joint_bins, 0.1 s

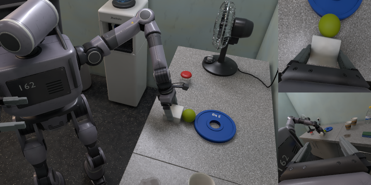R joints 34 34 -7 142 -86 66 3, 313 -75 281, 20 97 -15, 97 -22 -12, 94. L joints 11 112 -34 117 -98 52 71, 346 528 35, 24 21 -95, 70 -71 2, 84. Torso joints 355. Camera 989 41 888, -66 32 -68, 44 90 0

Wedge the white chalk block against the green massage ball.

128 128 128 128 128 128 128 255 128 128 128 128 128 128 128 255 128
